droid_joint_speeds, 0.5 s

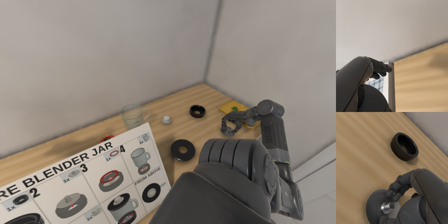R joints -36 25 88 102 70 -91 -42, 49 -646 32, 0 0 -100, 96 -26 0, 34, tips 15 22 124, 24 71 126, 6 71 125, -10 40 66, -21 39 59. L joints 97 29 -79 91 63 -86 60, 561 97 251, 0 0 -100, -100 -1 0, 96, tips 15 12 123, 21 -106 124, 4 -106 125, -13 -107 122, -28 -104 102. Torso joints 354. Base. Head -54 41. Camera 43 -70 555, 45 -61 -65, -80 -59 0

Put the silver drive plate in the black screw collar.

[0.00, 0.00, 0.00, 0.00, 0.00, 0.00, 0.00, 0.79, 0.000, 0.013, -0.001, 0.000, -0.019, 0.000, 0.000, -0.017, 0.000, 0.000, 0.000, 0.000, 0.000, 0.000, 0.000, 0.00, 0.00, 0.00, 0.00, 0.00, 0.00, 0.00, 0.00, 0.000, 0.000, 0.000, 0.000, 0.000, 0.000, 0.000, 0.000, 0.000, 0.000, 0.000, 0.000, 0.000, 0.000, 0.000, 0.000, 0.000, 0.000, 0.000, 0.00, 0.00]
